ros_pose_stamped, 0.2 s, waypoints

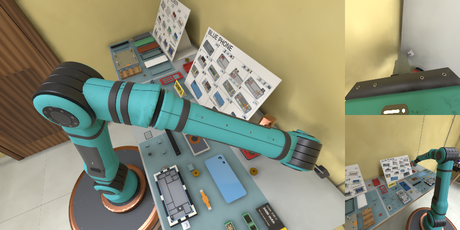R 834 26 24, 41 45 -80, -57 -56 -60, 0. Camera 496 -282 646, -13 62 -77, 99 2 -15
pose: {position: {x: 0.8344, y: 0.0262, z: 0.0240}, orientation: {x: -0.875, y: 0.364, z: -0.109, w: 0.300}}
gripper: {position: 0.0000}

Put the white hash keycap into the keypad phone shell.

pose: {position: {x: 0.8361, y: 0.0255, z: 0.0195}, orientation: {x: -0.885, y: 0.340, z: -0.120, w: 0.293}}
